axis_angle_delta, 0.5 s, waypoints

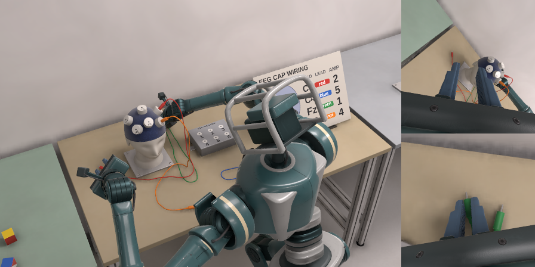R 741 -112 792, 69 8 -72, 12 -99 0, 11. L 376 375 1132, 85 -31 -42, -1 -82 58, 27. Base. Camera -547 860 2116, 55 -52 -66, -71 -70 -3

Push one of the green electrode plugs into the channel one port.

right position: -1.3 -1.4 7.3; rotation: -0.36 0.22 0.91 31.4; gripper: 0.0
left position: 0.0 0.0 0.0
base: 0.0 0.0 0.0
